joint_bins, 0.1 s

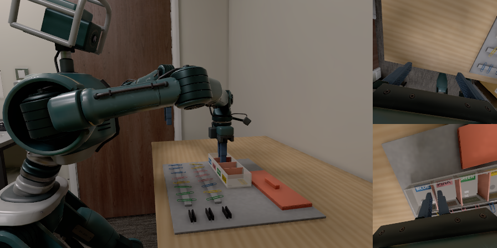R joints 100 6 -105 72 -76 80 -117, 508 13 40, 0 0 -100, 0 -100 0, 14. L joints 102 70 -79 125 -74 105 -123, 344 282 146, 0 0 -100, 0 -100 0, 110. Torso joints 267. Base. Camera 258 -800 305, 15 98 -16, 99 -16 -2

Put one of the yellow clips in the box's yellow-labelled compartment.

133 129 131 129 131 133 125 33 128 128 128 128 128 128 128 255 128 128 128 128
